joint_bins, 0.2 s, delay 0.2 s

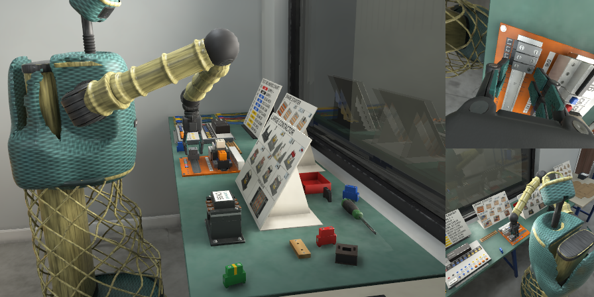R joints 113 15 66 132 96 62 15, 426 92 66, 0 1 -100, 99 10 0, 51. Torso joints 621. Base. Camera 498 -1692 565, 3 96 -27, 100 -4 -3

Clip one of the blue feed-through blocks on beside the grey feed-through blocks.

132 130 132 128 134 130 125 115 128 128 128 128
